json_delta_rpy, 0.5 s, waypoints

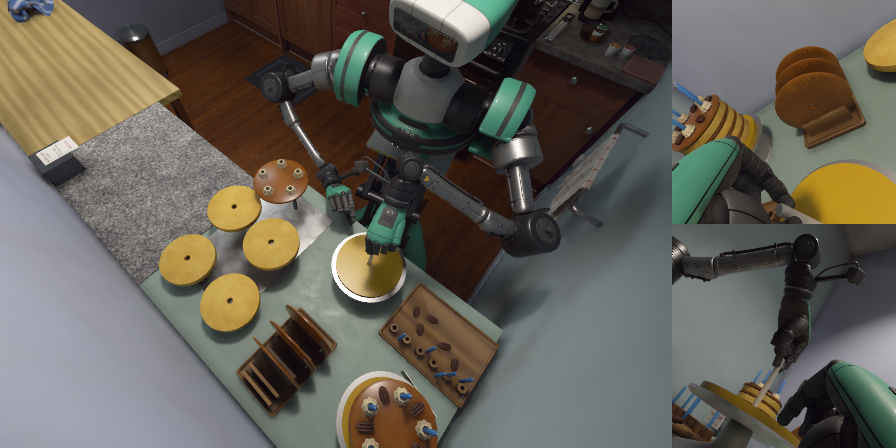R 345 -46 73, 63 69 -36, 24 26 93, 16, tips 15 25 125, 15 68 126, 6 43 74, -10 40 66, -22 39 60. L 454 68 194, 7 4 -100, -99 -7 -8, 0, tips 15 -37 124, 16 -57 125, 7 -45 63, -10 -43 56, -22 -42 51. Base. Camera 790 142 887, -44 -24 -87, -50 87 1

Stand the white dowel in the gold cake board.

{"right": {"position": {"x": 0.0, "y": 0.1, "z": 0.0}, "grip": 0.17, "thumb": {"thumb_x": -0.1, "thumb_y": 0.1, "thumb_z": 0.0}, "index": {"index_x": 0.6, "index_y": -0.4, "index_z": -0.1}, "middle": {"middle_x": -0.1, "middle_y": -0.1, "middle_z": -0.6}, "ring": {"ring_x": 0.0, "ring_y": 0.0, "ring_z": 0.1}, "little": {"little_x": 0.2, "little_y": 0.0, "little_z": 0.0}}, "left": {"position": {"x": -0.2, "y": 0.2, "z": -10.2}, "thumb": {"thumb_x": 0.9, "thumb_y": -11.6, "thumb_z": -4.1}, "index": {"index_x": 1.9, "index_y": 11.3, "index_z": -4.2}, "middle": {"middle_x": 0.0, "middle_y": -0.1, "middle_z": 0.0}, "ring": {"ring_x": -0.1, "ring_y": -0.3, "ring_z": -0.1}, "little": {"little_x": 0.4, "little_y": 0.0, "little_z": -0.1}}, "base": {"forward": 0.1, "left": 0.0, "turn_left": 0.0}}
